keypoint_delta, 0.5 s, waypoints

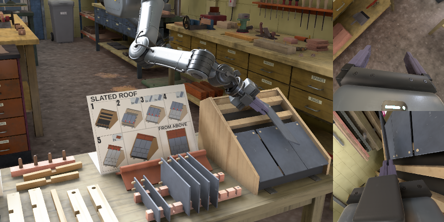R 345 439 1221, 78 61 12, -62 77 14, 4. L 63 531 2349, 66 74 -12, -44 25 -86, 94. Base. Camera 671, 0 35 94, 100 -1 0

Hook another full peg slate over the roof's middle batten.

R490535512509483503517477506 L501500500 B500500500
